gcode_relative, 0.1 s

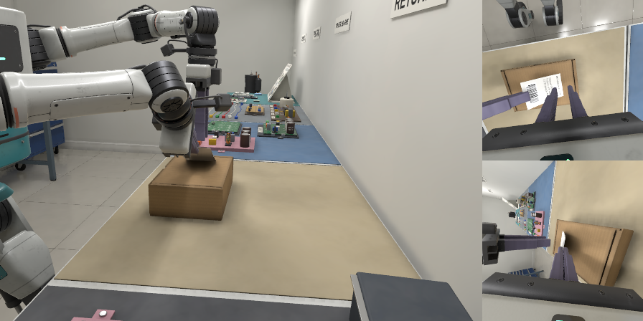R 538 100 131, -8 82 -57, 6 -57 -82, 0. L 529 199 137, 0 0 -100, -9 100 0, 27. Base. Camera 762 -622 332, -15 94 -29, 98 17 4

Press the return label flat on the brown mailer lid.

T1 G91 G1 X0.4 Y-3.0 Z-6.0
T2 G91 G1 X0.9 Y-10.9 Z-7.9
